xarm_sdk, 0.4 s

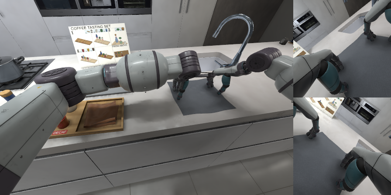R 776 -408 945, 0 -1 -100, 94 35 0, 48, tips 22 25 153, 30 93 155, 6 94 154. L 739 -180 944, 0 0 -100, -100 6 0, 50, tips 21 -23 153, 30 -93 154, 6 -93 155. Base. Head 0 42. Camera 231 0 1363, 74 0 -67, 0 -100 0
right.set_servo_cartesian([775.8, -408.4, 944.7, 180.0, 0.4, 110.4])
right.set_gripper_position(342)
right.move_thumb(21.6, 25.2, 153.2)
right.move_index(29.8, 92.5, 154.7)
right.move_middle(5.6, 94.3, 154.2)
left.set_servo_cartesian([738.6, -180.3, 944.1, 180.0, 0.0, -93.7])
left.set_gripper_position(357)
left.move_thumb(21.5, -22.9, 153.4)
left.move_index(29.6, -93.2, 154.3)
left.move_middle(6.0, -93.4, 154.6)
base.move(0.0, 0.0, 0.0)
head.move(-0.1, 41.9)

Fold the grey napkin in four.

right.set_servo_cartesian([777.3, -407.5, 932.2, 180.0, 0.4, 110.9])
right.set_gripper_position(360)
right.move_thumb(21.1, 22.9, 153.1)
right.move_index(29.8, 93.5, 154.7)
right.move_middle(5.6, 93.5, 154.2)
left.set_servo_cartesian([740.6, -180.1, 931.2, 179.9, -0.2, -93.3])
left.move_thumb(21.4, -23.1, 153.4)
left.move_index(29.6, -92.9, 154.3)
left.move_middle(6.0, -93.3, 154.7)
base.move(0.1, -0.1, 0.0)
